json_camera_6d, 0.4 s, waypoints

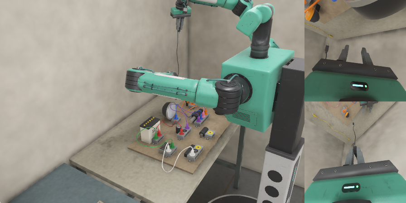R 163 -445 1571, -2 74 67, -95 18 -24, 11. L 86 -70 1699, -15 26 95, -97 16 -20, 41. Base. Camera 1740, -6 -89 -46
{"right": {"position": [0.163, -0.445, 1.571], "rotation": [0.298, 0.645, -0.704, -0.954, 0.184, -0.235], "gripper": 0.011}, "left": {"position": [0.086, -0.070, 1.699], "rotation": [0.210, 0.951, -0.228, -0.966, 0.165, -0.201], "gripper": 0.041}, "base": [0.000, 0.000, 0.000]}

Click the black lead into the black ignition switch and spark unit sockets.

{"right": {"position": [0.164, -0.445, 1.571], "rotation": [0.298, 0.645, -0.704, -0.954, 0.183, -0.236], "gripper": 0.000}, "left": {"position": [0.166, -0.099, 1.740], "rotation": [0.046, 0.902, -0.430, -0.998, 0.057, 0.014], "gripper": 0.042}, "base": [0.000, 0.000, 0.001]}
